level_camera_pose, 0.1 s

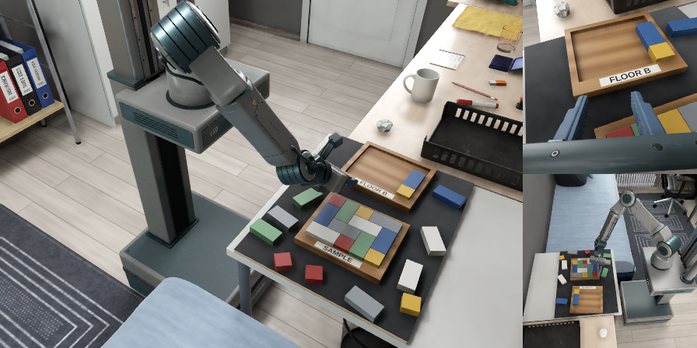R 209 753 827, 61 60 52, 65 0 -76, 49. Base. Camera 852, 0 67 74, 100 0 0
R552688457561560552565500424049 B500500500

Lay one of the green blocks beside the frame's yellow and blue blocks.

R539689454563561549562500422049
